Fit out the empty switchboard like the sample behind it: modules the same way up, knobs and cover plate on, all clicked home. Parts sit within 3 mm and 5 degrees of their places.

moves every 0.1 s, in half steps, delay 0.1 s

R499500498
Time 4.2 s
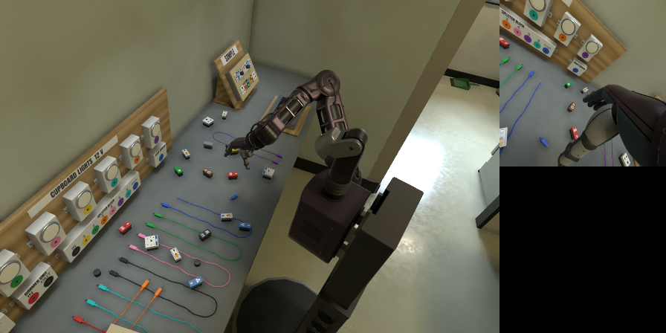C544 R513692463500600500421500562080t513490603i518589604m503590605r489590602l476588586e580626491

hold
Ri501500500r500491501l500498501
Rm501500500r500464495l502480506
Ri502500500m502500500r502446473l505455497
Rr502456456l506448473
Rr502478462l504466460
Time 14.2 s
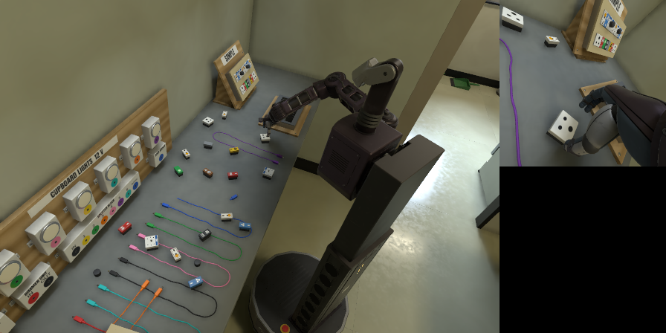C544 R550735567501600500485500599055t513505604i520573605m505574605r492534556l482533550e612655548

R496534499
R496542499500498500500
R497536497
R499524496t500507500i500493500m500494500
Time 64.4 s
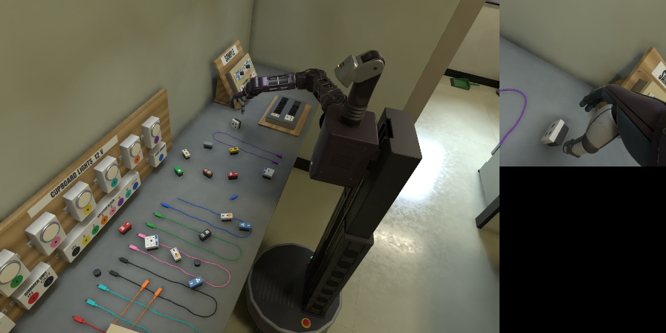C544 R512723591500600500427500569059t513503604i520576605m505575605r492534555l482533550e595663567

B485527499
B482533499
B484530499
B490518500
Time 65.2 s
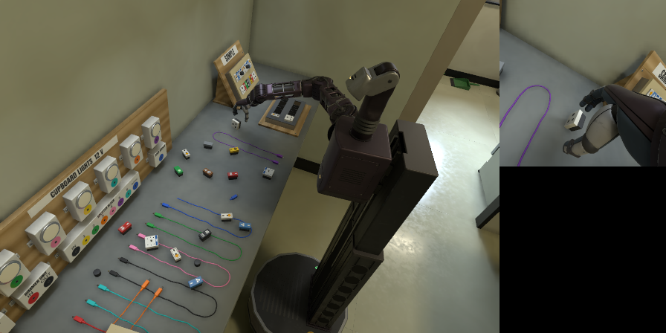C544 R517724577500600500427500569060t513503604i520576605m505575605r492534555l482533550e600663553

hold
hold
hold
hold
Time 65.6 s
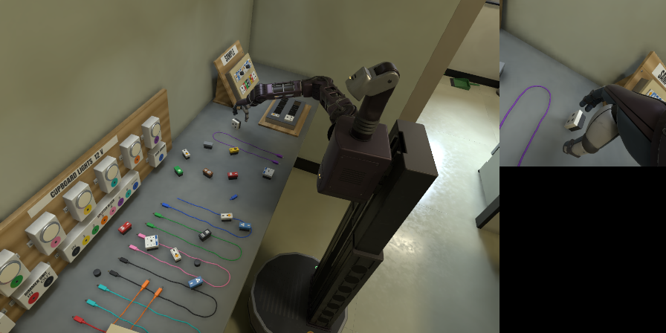C544 R517723576500600500427500569060t513503604i520576605m505575605r492534555l482533550e600662553

hold
hold
R495498505511500490500
R488500516524500477500
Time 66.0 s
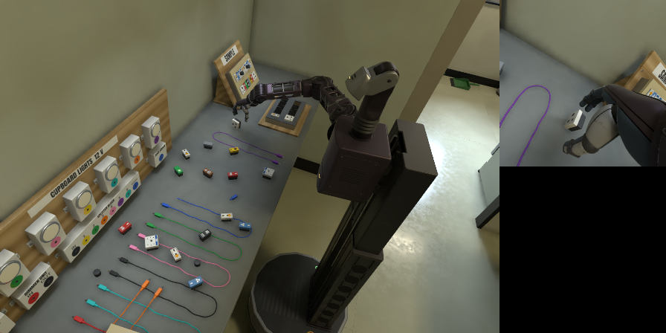C544 R517723576502600502427500569060t513503604i520576605m505575605r492534555l482533550e599663552

R477504527542498461500
R471508536553498449500
R470512538558500446500
R473518535555500451500
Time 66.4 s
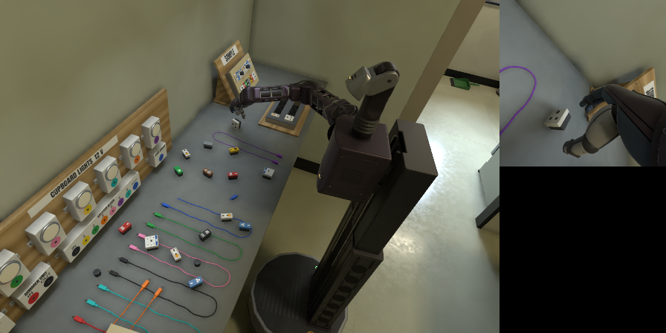C544 R512725586537585539427500568060t513503604i520576605m505575605r492534555l482533550e581669548

R484532523539498466500
R493548511521498480500
R499560504
R500564500
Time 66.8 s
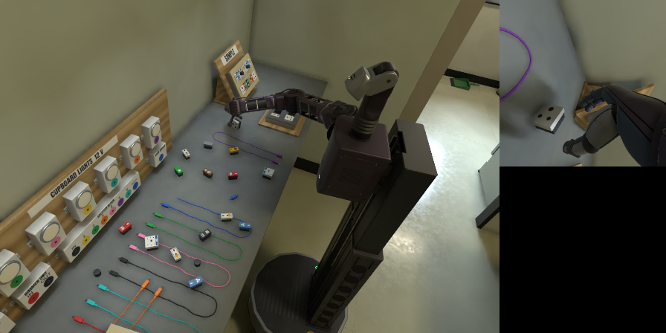C544 R510733589546574549427501568060t513503604i520576605m505575605r492534555l482533550e570676541

R500554498502500500500
R501542496
R503532497
R502522499
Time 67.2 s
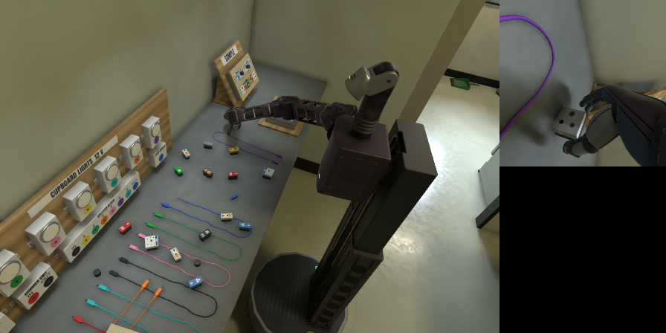C544 R510743589547573550427500568060t513503604i520576605m505575605r492534555l482533550e567681537

R502516499
R501510496
R500504498
hold
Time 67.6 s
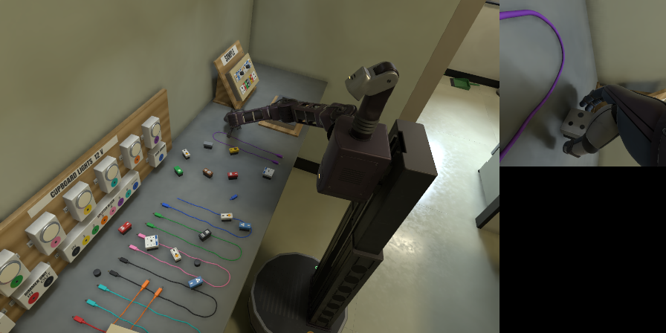C544 R510746589546573550427500568060t513503604i520576605m505575605r492534555l482533550e566682535

hold
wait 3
R502496499
hold
hold
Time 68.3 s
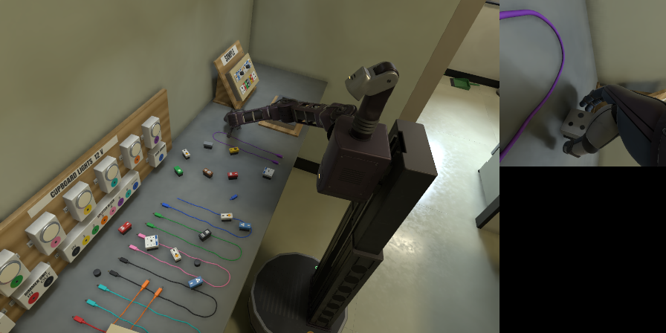C544 R511745589546573550427500568060t513503604i520576605m505575605r492534555l482533550e566682535

hold
Rt500512500i500489500m500488500
hold
Rt500512500i500489500m500488500
Rt500505500
Rt500501500i500499500m500499500
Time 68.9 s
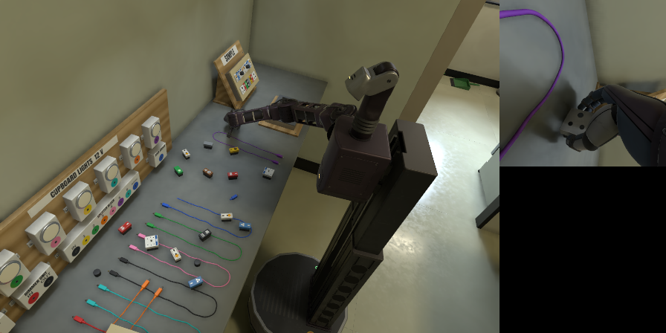C544 R511745589546573550427500568041t513512605i520566606m505565606r492534555l482533550e566682535

Rt500506499i500498499m500497498r500500499
Rt501511498i500496499m500495498r500500497l500500498
Rt501512498i500495499l501500498
Rt501513498i499494499m500493499
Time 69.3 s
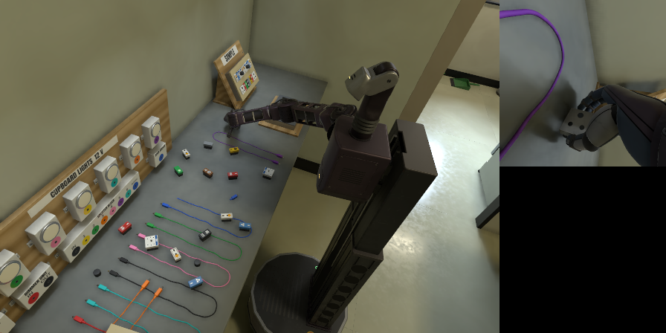C544 R511746589546573550427500568040t513513604i520565605m505565605r492534553l482533548e566682535

Rr500500498l501501498
Rr500500498
Rr500500498l500500498
hold
Rt500512498r500500498l500500498
R501490496
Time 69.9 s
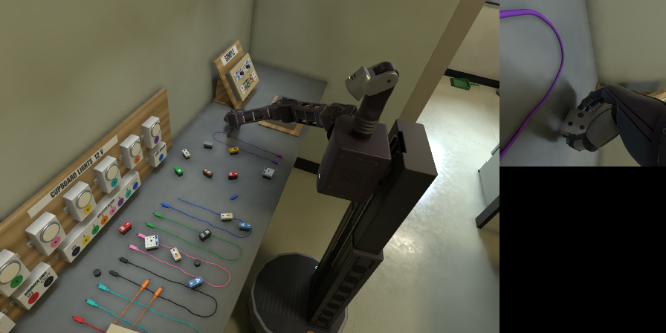C544 R511745589546573550427500568039t513513604i520565605m505565605r492534550l482533545e566682535

R501480496e505484512
R502466499r499501498l500501499
R504458499498500501500
R508458500489500510500
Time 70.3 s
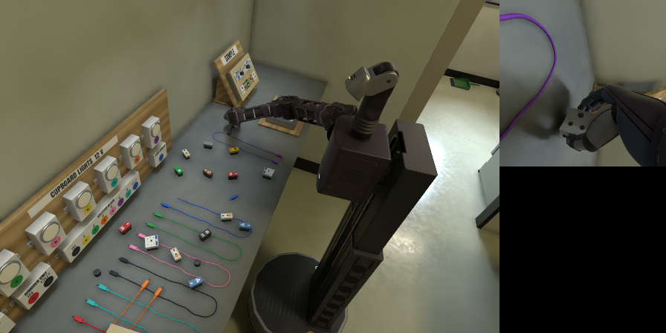C544 R511740589546574550427500568039t513513604i519565605m505565605r491535548l482534544e569678539

R515462497476500521500
R525472498460500538500r500501499l500501499
R535480498445500551500
R540486497435500558500
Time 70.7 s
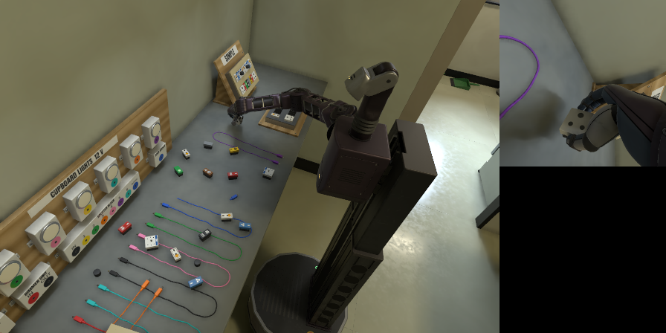C544 R514735588526593528426500568039t513513604i519565605m505565605r491535547l482535543e584672548

R538488495434500560500
R534490496439502555500
R530490497447502549500
R527494498452502546500
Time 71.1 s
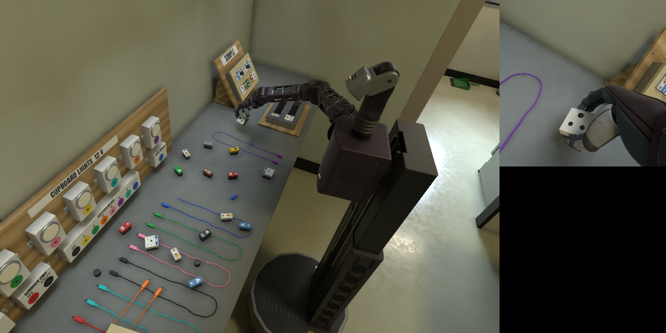C544 R520734586489598486426501568039t513513604i519565605m505565605r491536547l482535543e601667552

R527496498454502545500e542520496
R525498500457502543500e534544487
R525506498460500540500
R519514498468500531500
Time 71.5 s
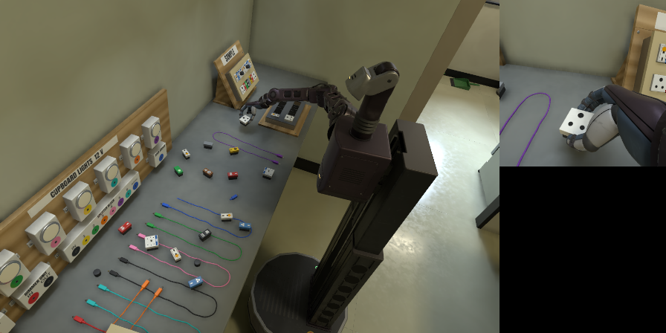C544 R525733585461582458427500568039t513513604i519565605m505565605r491536547l482535543e608673550

R511528496478500522500
R503538497
R501540496497500503500
R499530496
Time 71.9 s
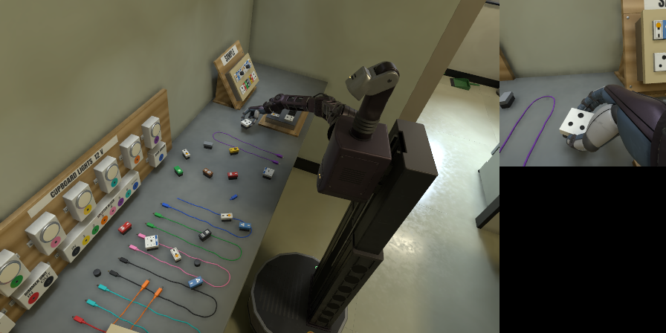C544 R526740585454573450427500568039t513513604i519565605m505565605r491536547l482535543e605682546

R499518496
R499508496
hold
R500498498
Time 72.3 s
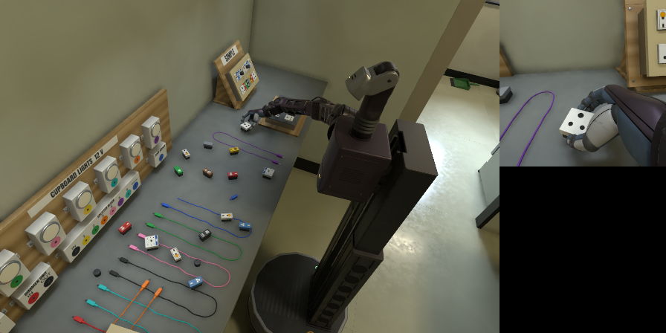C544 R526743585454573450427500568039t513513604i519565605m505565605r491536547l482535543e603685545

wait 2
R500502498
R500504498
R500506498
R500508498
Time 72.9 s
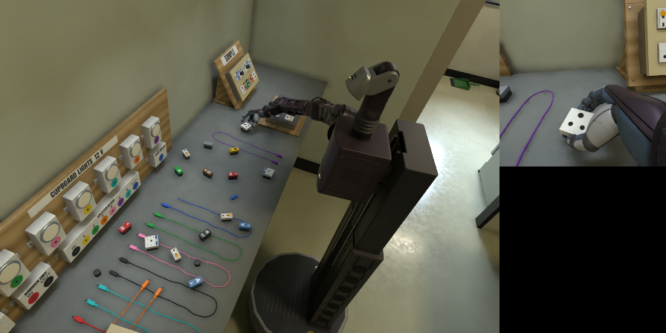C544 R526744585454573450427500568039t513513604i519565605m505565605r491536547l482535543e602685545

R501508496
R499508496
hold
R500502498
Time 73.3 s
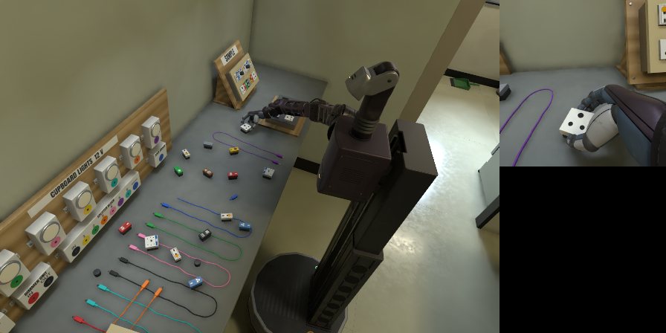C544 R526745585454573450427500568039t513512604i520565605m505564605r491536547l482535543e601686544

R500498498
hold
hold
hold
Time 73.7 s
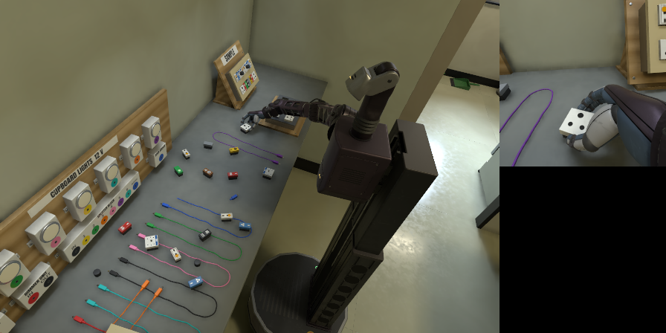C544 R526745585454573450427500568039t513512604i520565605m505564605r491536547l482535543e601686544

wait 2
Rt500506499i500497500m500496499
Rt500499500i500499500m500499500
Rt500498500i500502500m500502500
Rt500496500i500505500m500505500
Rt500491500i500511500m500512500r500500501l500500501
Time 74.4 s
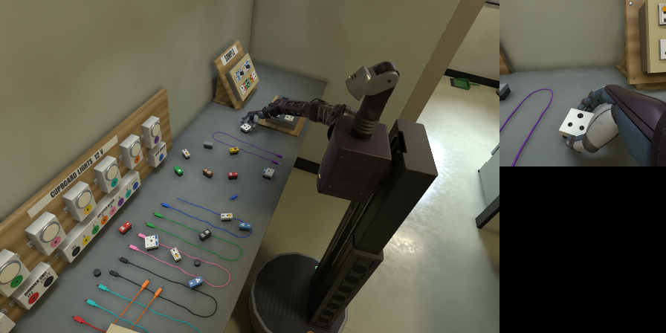C544 R526745585454573450427500568044t513510604i520567605m505566605r491536547l482535543e601686544

Rt500492500i500509500m500510500r500497503l500498504
Rt500495500m500506500r500499505l500499503
Rt500499500r500499503l501498504
Rr500500502l500500503
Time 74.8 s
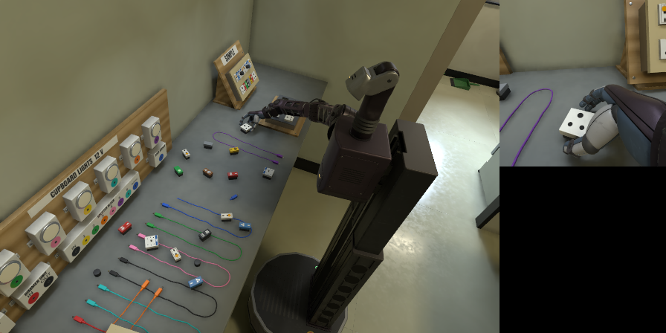C544 R526745585454573450427500568060t513502604i520575605m505576605r492534551l482534547e601686544

Rr500500502l500500501
R500494498l500500501
R500486498r500500502l500500501
R500474498502500499500r500500502
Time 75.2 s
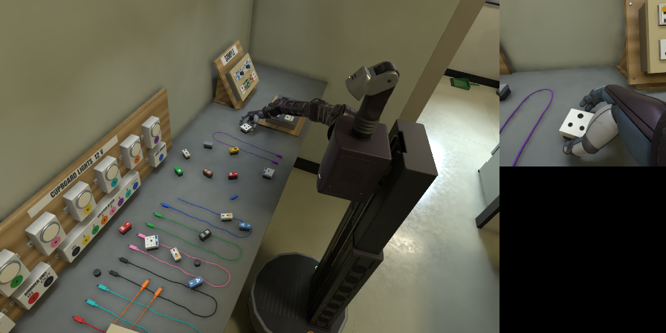C544 R526744585454573450427500568060t512503604i520575605m505576605r492534553l482534548e602686545

R501462496505500497500
R499454496514500485500t500504500i500497500m500499499r500500502l501499501
R496456493530500470500t500509500i500495500m500496499r500500499l501499500
R494460490540500460500t500504500i500497500m500499500r500500501l501499501
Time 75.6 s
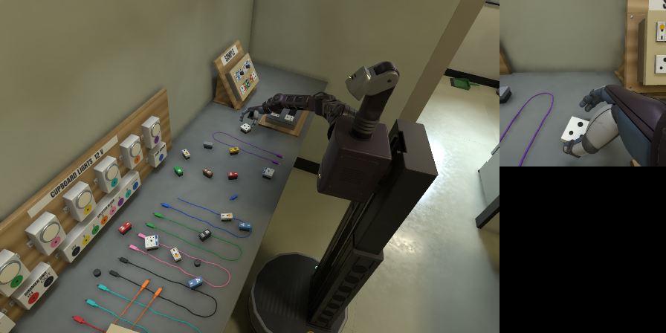C544 R526737585463583458427501568055t513506604i520573605m505574605r492534555l482533549e608675549

R496468489542500463500t500499500i500501500m500499500
R497472493539500466500
R497478493537500466500
R497480495535500467500
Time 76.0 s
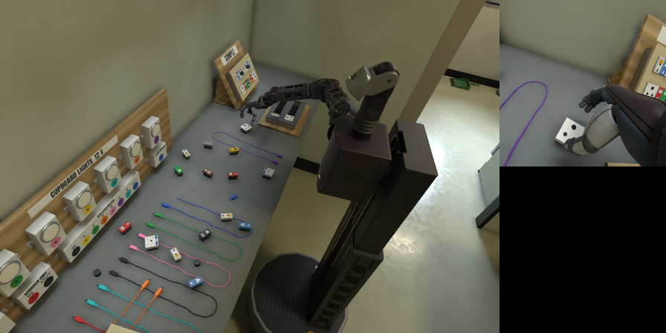C544 R526731584489599487426501568055t512505604i520574605m505573605r492534556l482532550e607663552

R495482495532500471500
R497488497521500480500
R498494500510500492500
hold
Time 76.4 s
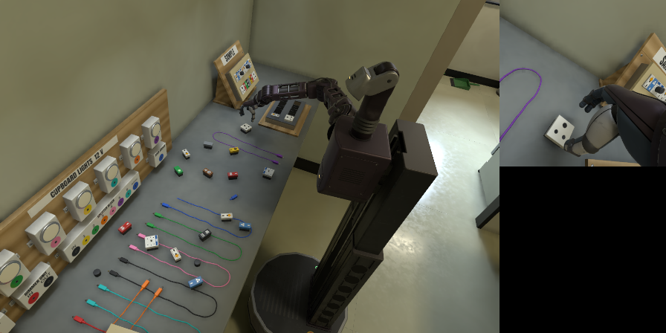C544 R526729585500600500427500568055t512505604i520574605m505573605r492534556l482532550e605664552

hold
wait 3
R499500496
hold
hold
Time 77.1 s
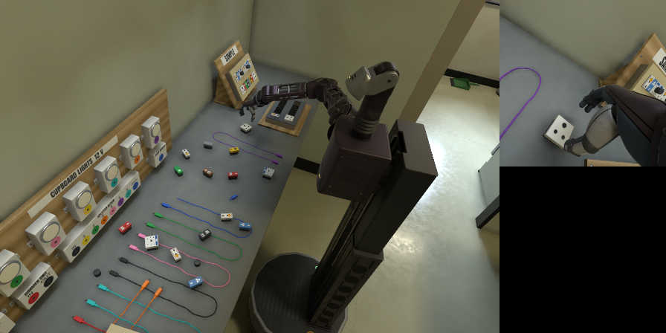C544 R525729584500600500426500568055t512505604i520574605m505573605r492534556l482532550e605664552

hold
R500510498
R501520496
R501524496
R501520496502500499500
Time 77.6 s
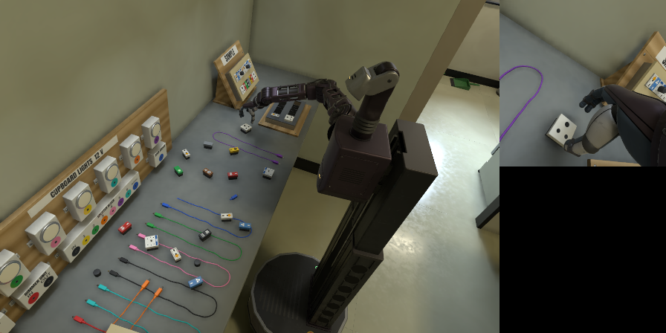C544 R525733584500600500426500568055t512505604i520574605m505573605r492534556l482532550e604666552

hold
R500504498
R500500498
hold
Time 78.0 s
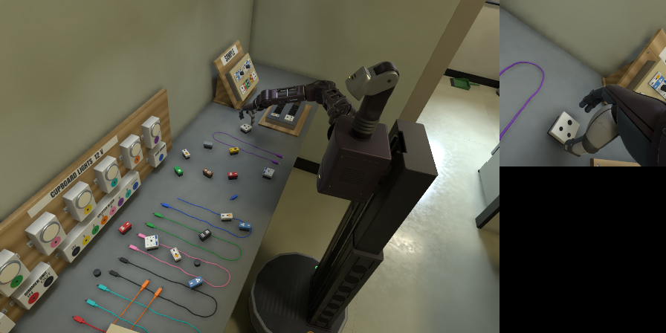C544 R526734584501600500426500568055t512505604i520574605m505573605r492534556l482532550e604667552

hold
R499508498
R499518498
R501534496
R500540498498500500500
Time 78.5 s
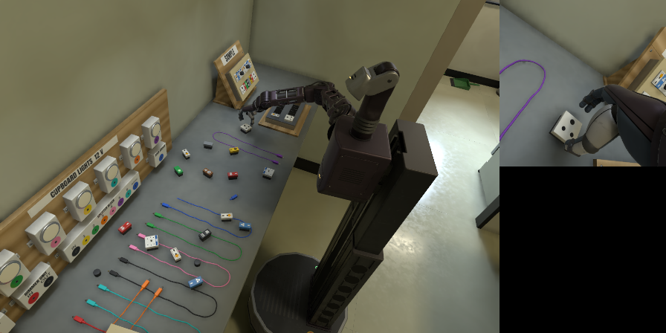C544 R525738584501600500426500568055t512505604i520574605m505573605r492534556l482532550e603669551

R500536498
R500524498t500507500i500493500m500494500e490508498
R500512498t500513500i500487500m500488500
Ri500487500m500488500
